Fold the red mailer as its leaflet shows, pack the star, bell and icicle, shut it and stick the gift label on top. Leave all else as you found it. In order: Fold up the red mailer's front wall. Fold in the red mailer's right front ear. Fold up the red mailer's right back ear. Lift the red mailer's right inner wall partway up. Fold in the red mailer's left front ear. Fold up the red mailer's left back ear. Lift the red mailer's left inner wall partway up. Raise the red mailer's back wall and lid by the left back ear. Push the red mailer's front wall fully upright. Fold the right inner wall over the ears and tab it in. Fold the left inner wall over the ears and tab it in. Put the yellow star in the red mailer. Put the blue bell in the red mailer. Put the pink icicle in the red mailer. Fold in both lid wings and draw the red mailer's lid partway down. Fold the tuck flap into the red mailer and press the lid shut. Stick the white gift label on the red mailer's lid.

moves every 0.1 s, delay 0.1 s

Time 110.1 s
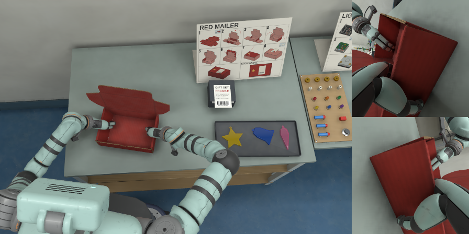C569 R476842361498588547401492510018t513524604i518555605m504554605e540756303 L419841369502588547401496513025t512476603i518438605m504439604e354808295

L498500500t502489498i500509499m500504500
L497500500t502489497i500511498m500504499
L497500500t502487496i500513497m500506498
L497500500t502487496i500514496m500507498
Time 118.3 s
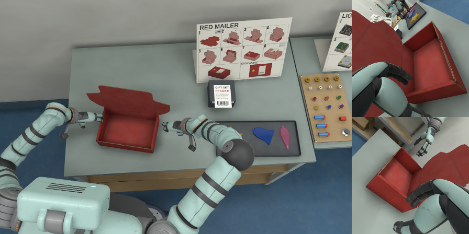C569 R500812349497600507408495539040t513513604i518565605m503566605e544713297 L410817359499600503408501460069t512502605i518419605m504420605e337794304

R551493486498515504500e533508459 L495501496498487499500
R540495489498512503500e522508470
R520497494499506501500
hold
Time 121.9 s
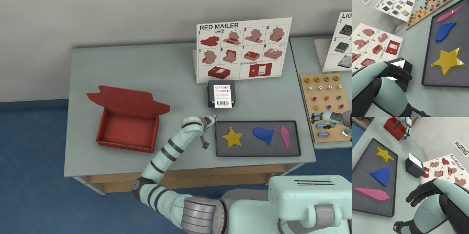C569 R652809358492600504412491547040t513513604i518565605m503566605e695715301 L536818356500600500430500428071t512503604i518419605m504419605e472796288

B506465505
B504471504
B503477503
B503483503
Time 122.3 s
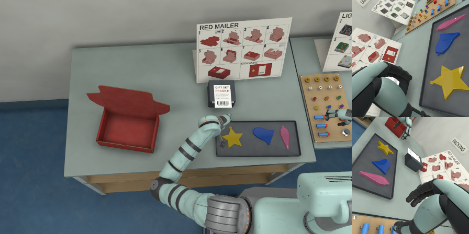C569 R667810361492600504412491546040t513513604i518565605m503566605e710715304 L550818357500600500431500427071t512503604i518419605m504419605e488796287

B502490502
hold
hold
hold
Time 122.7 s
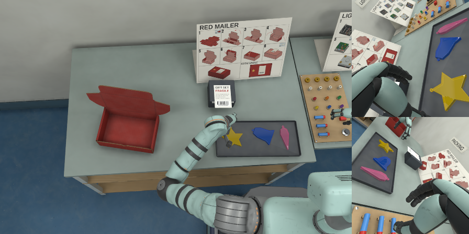C569 R671810362492600504411491545040t513513604i518565605m503566605e715715306 L555818357500600500432500427071t512503604i518419605m504419605e492796288

hold
hold
L503501499t500499500
L510514497500501500500
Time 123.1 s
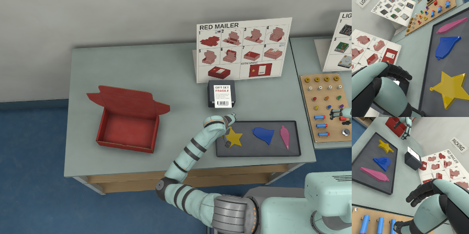C569 R670809362492600504411491545040t513513604i518565605m503566605e715715306 L554818357500600500432500427071t512503604i518419605m504419605e492796288

L516529494
L519536493500501500500
L519536494500502500500
L513533496
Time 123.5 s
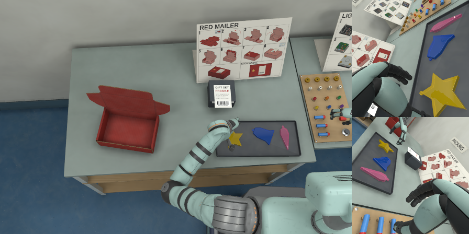C569 R670809362492600504411491545040t513513604i518565605m503566605e715715306 L560829356500600500431500428070t512502604i518419605m504419605e498801285

L506529498
L501519498e509507493
L500509498
hold
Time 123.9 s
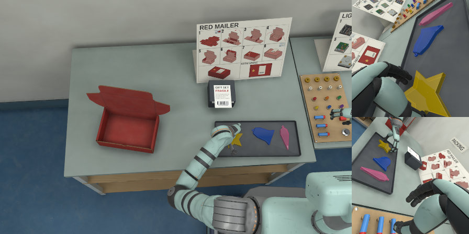C569 R670809362492600504411491545040t513513604i518565605m503566605e715715306 L564842355500600500430500429070t512502604i518419605m504419605e503806281

hold
L499499500
hold
Lt500497500i500503500m500503500
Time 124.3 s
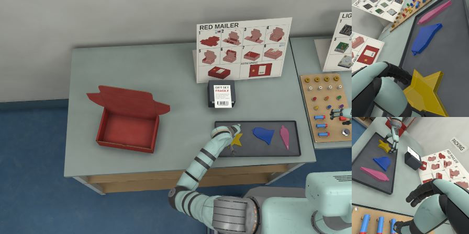C569 R670809362492600504411491545040t513513604i518565605m503566605e715715306 L564843355500600500430500429070t512502604i518419605m504419605e503806281

L500498499t500495500i500505500m500505500
Lt500495500i500505500
Lt500495500i500505500m500505500
Lt500495500i500505500m500505500
Lt500495500i500505500m500505500
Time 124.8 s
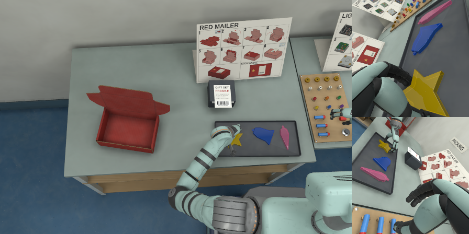C569 R670809362492600504411491545040t513513604i518565605m503566605e715715306 L564843355500600500430500429060t513497604i518424605m504424605e503806281

Lt500495500i500505500m500505500
Lt500495500i500505500m500505500
Lt500501500i500505500m500505500
Lt500497500i500502500m500501500
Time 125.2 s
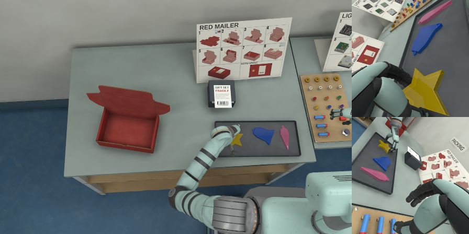C569 R670809362492600504411491545040t513513604i518565605m503566605e715715306 L564843355500600500430500429050t513493604i518430605m504430605e503806281

Lt500490500i500504500m500501500
Lt501484499i500506500m500502500
Li500507499m500504499
Lt501485498i500509499m500506498
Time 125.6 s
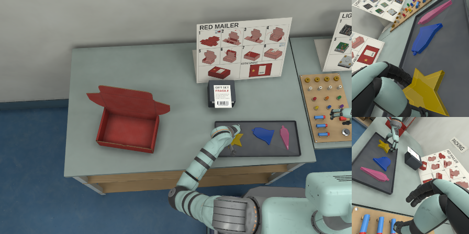C569 R670809362492600504411491545040t513513604i518565605m503566605e715715306 L564843355500600500430500429048t513491605i518431606m504429606e503806281

Lm500507498
hold
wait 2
L499496499
L500485499
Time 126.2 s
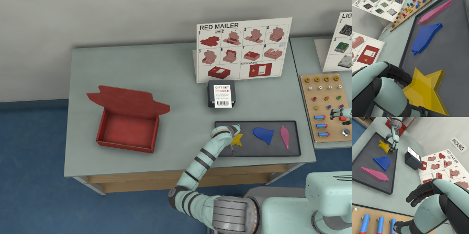C569 R670809362492600504411491545040t513513604i518565605m503566605e715715306 L564843355500600500430500429047t513491604i518431605m504430605e503806281

L500472499
L500459499
L498450500
L489450501500497500500e487484518
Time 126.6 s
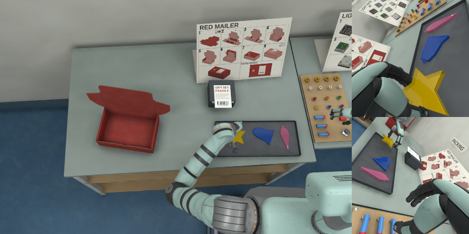C569 R670809362492600504411491545040t513513604i518565605m503566605e715715306 L564826355500600500430500429047t513491604i518432605m504430605e499801287

L478456503500494500500
L464473505500490500500
L452489508500487500500
L446496508500485500500e482491480
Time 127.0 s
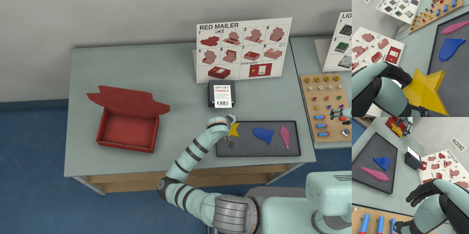C569 R670809362492600504411491545040t513513604i518565605m503566605e715715306 L552814357500600500439500421047t513491604i518432605m504430605e493796288

L445498508500485500500e485493480
L445499506500485500500e485493480
L446499503500484501500e486493479
L446499497500484501500e487492476
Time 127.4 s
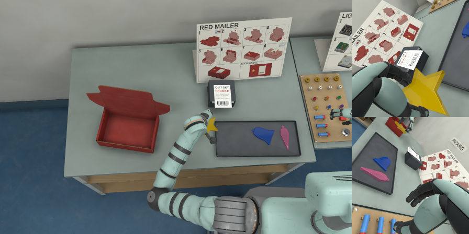C569 R670809362492600504411491545040t513513604i518565605m503566605e715715306 L527814360500600500459500409047t513491604i518432605m504430605e485792279

L446499490500484501500e488492472
L448499483500484501500e490493469
L450499479500485500500e492494467
L450499478500485500500e494494468
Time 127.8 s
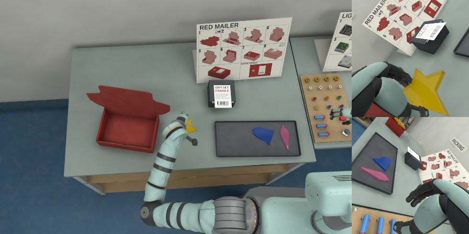C569 R670809362492600504411491545040t513513604i518565605m503566605e715715306 L501814354500600500484500401047t513491604i518432605m504430605e479788262

L449499481500484501500e496495473
L448499488500483501500e498495483
L448500497500483501500e498496494
L448500507500483501500e497497508
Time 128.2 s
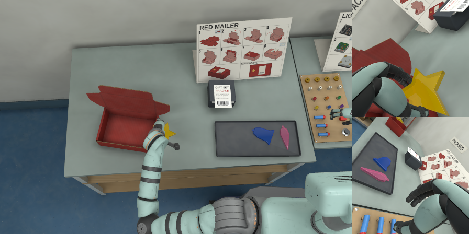C569 R670809362492600504411491545040t513513604i518565605m503566605e715715306 L481814349500600500506500400047t513491604i518432605m504430605e477786254

L449500515500484501500e497498519
L455499520500486501500e498497525
L463499519500488501500e499497525
L478499511500493501500
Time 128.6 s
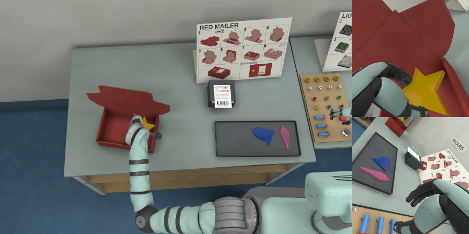C569 R670809362492600504411491545040t513513604i518565605m503566605e715715306 L460814356500600500528500404047t513491604i517432605m504430605e476784260

hold
hold
L501498499
L501501500
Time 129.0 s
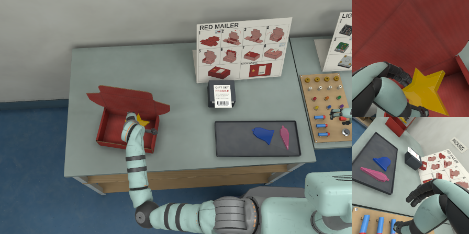C569 R670809362492600504411491545040t513513604i518565605m503566605e715715306 L456814358500600500532500405047t513491604i517432605m504430605e476784264

L501518500
L501535501500499500500
L501542503
L501541504
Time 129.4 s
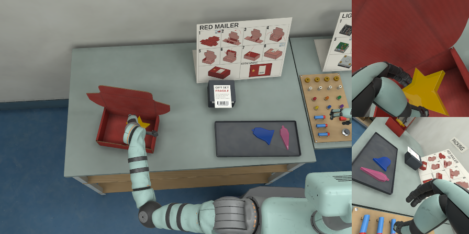C569 R670809362492600504411491545040t513513604i518565605m503566605e715715306 L456827359500600500533500406047t513491604i517432605m504430605e480789265

L502536504
L502530504
L501520502
L501511500
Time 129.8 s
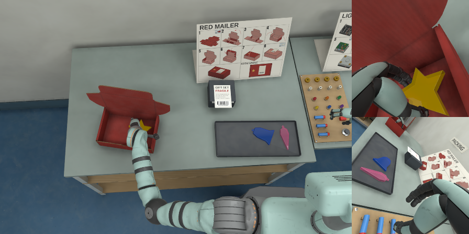C569 R670809362492600504411491545040t513513604i518565605m503566605e715715306 L457841361500600500533500406047t513491604i517432605m504430605e483793268

L500504499
hold
hold
hold
hold
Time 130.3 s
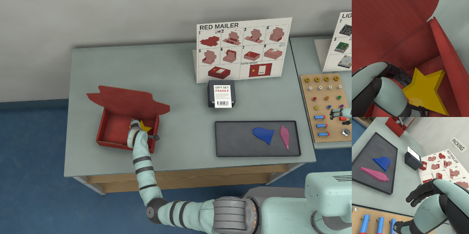C569 R670809362492600504411491545040t513513604i518565605m503566605e715715306 L457843361500600500533500406047t513491604i517432605m504430605e485794268

L501497499
Lt500486498m499506499
hold
hold
L500497499t500493500i500504500m500503500
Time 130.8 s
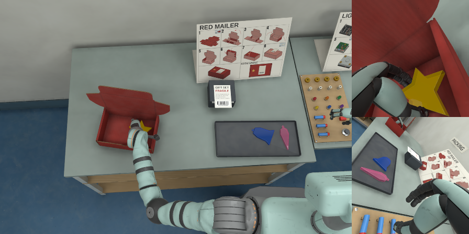C569 R670809362492600504411491545040t513513604i518565605m503566605e715715306 L457843361500600500533500406047t513491604i517432605m504430605e484794268

L500496499t501500500i501500500m501500500
L500495499t500501500i500499500m500499500
L501491499t500501500i500498500m500498500
L500478497t500502500i500498500m500498500
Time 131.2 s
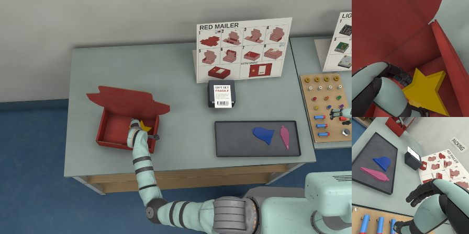C569 R670809362492600504411491545040t513513604i518565605m503566605e715715306 L457842361500600500533500406050t513493604i518430605m504429605e484794268

L500464495t500502500i500497500m500497500
L500453494t500508500i500492500m500492500e488487494
L503448492500501500500i500492500e487484493
L516456486500503500500e489486487
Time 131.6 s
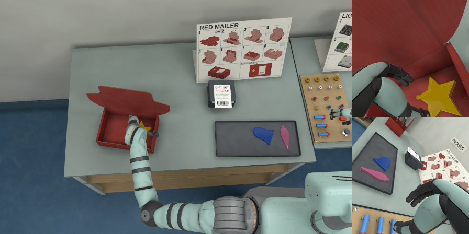C569 R670809362492600504411491545040t513513604i518565605m503566605e715715306 L457825359499600500533500406061t513497605i518425605m504423605e480790265

L530468480500505499500e493491480
L542483477500507499500i500499500e499498477
L548494478500508500500e503503479
L552499485499509499500e505506488
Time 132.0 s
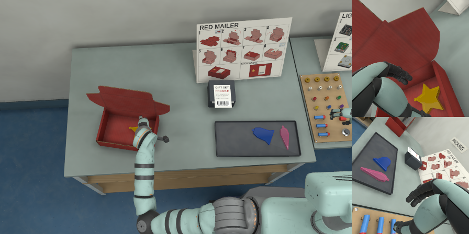C569 R670809362492600504411491545040t513513604i518565605m503566605e715715306 L471814351499600501525501403068t513501604i518421605m504420605e477786257

L555500493499509499500
L555500503500509499500
L554500511500509499500
L553499517500509499500e508511532
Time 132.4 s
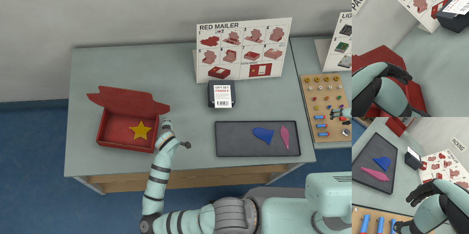C569 R670809362492600504411491545040t513513604i518565605m503566605e715715306 L497814350499600500510500401068t513501604i518420605m504420605e480789258

L552499519500509499500e511512536
L552499517500508499500e514511536
L553499514500508499500e517511534
L554499510500509500500e520512532
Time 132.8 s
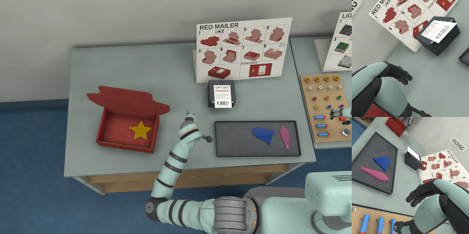C569 R670809362492600504411491545040t513513604i518565605m503566605e715715306 L518815358499600500499500400068t513501604i518420605m504420605e484793270

L554500506500509500500
L554500502500508499500
L554501498500508499500
L554501496501508499500
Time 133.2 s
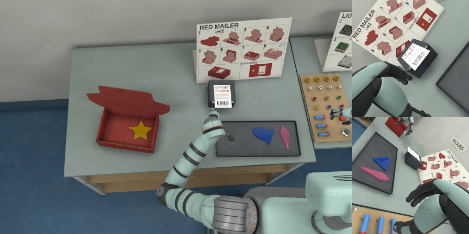C569 R670809362492600504411491545040t513513604i518565605m503566605e715715306 L542815360499600500486500401068t513501604i518420605m504420605e493798283

L555501495500508499500
L554501494500509499500
L553501495500509499500
L554501495500508499500
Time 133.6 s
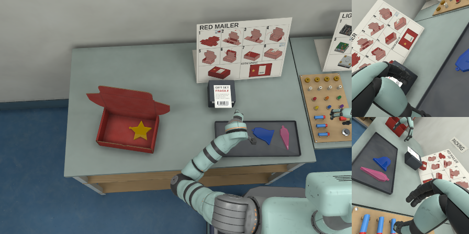C569 R670809362492600504411491545040t513513604i518565605m503566605e715715306 L569817358499600500472500404068t513501604i518420605m504420605e509804294

L554501494500508499500
L551501495500508500500
L544501495500507500500
L526500496
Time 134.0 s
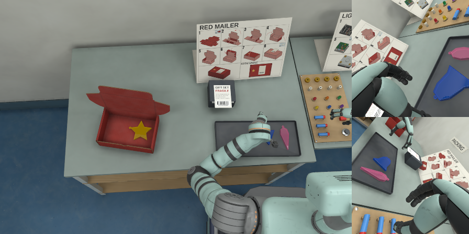C569 R670809362492600504411491545040t513513604i518565605m503566605e715715306 L589818357499600500462499407068t513501604i518420605m504420605e521805300

hold
L499498499
hold
hold
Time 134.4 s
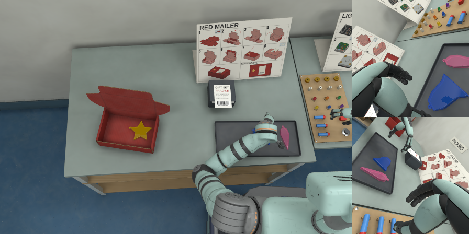C569 R670809362492600504411491545040t513513604i518565605m503566605e715715306 L594818356499600500461500408068t513501604i518420605m504420605e526805302

hold
L499499499
hold
L498499499
hold
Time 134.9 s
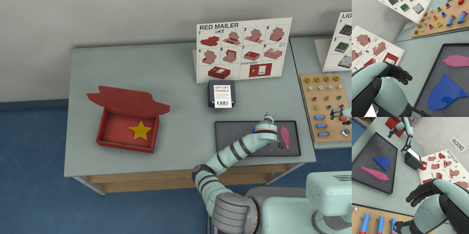C569 R671809362492600504411491545040t513513604i518565605m503566605e715715306 L594818356499600500461500408068t513501604i518420605m504420605e526805302

hold
hold
L506515501m499501500
L513531502500501499500
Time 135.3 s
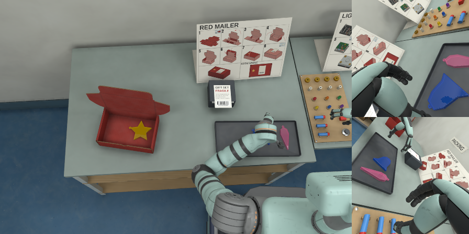C569 R670809362492600504411491545040t513513604i518565605m503566605e715715306 L594819356500600500461500408068t513501604i518420605m504420605e526805302

L515537502
L513537501
L508534500
L503528500
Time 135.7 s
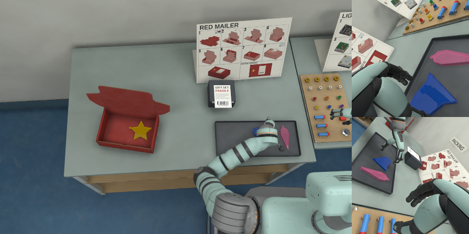C569 R670809362492600504411491545040t513513604i518565605m503566605e715715306 L600836357500600499460499408068t513501604i518420605m503421605e528807300

L500518499
L499508499
L499502499
hold
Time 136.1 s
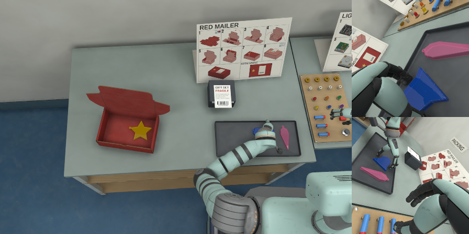C569 R670809362492600504411491545040t513513604i518565605m503566605e715715306 L601843357500600500460500408068t513501604i518420605m503421605e528808298

hold
Lt500497500i500503500m500503500
Lt500495500i500505500m500505500
Lt500495500i500505500m500505500
Lt500495500i500505500m500505500
Lt500495500i500505500m500505500
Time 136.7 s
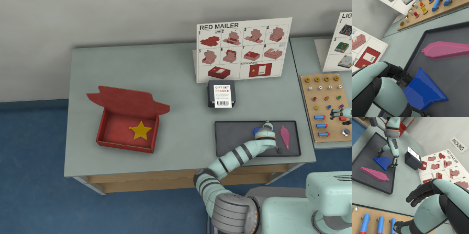C569 R670809362492600504411491545040t513513604i518565605m503566605e715715306 L601843357500600500460500408059t513497604i518425605m503425605e527808298

Lt500495500i500505500m500505500
Lt500495500i500505500m500505500
Lt499500500i501500500m500505500
Lt500497500i500502500m500501500
L499499499t500491500i500505500m500501500
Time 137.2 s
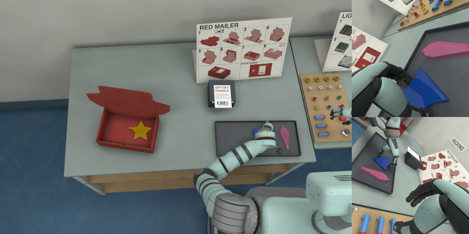C569 R670809362492600504411491545040t513513604i518565605m503566605e715715306 L601843357500600500460500408051t513494604i518430605m503431605e527808298

Lt501485499i499508499m500503499
Lt501485499i500508499
Lt501485498i500509499m500505499
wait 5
L499496500
L499486500
L500473499
